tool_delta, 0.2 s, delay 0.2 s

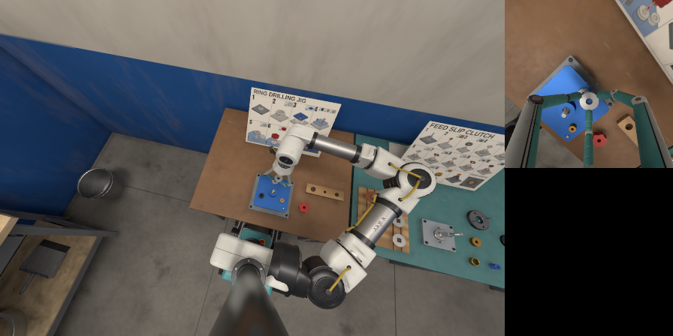R 120 847 276, 0 100 1, 100 0 8, 35, tips 0 -23 198, 21 12 199, -21 12 199. Base. Camera 955, 0 93 36, 100 0 0

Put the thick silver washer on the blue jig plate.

R443469490500499500485t500507498i490494497m510495497 B500500500
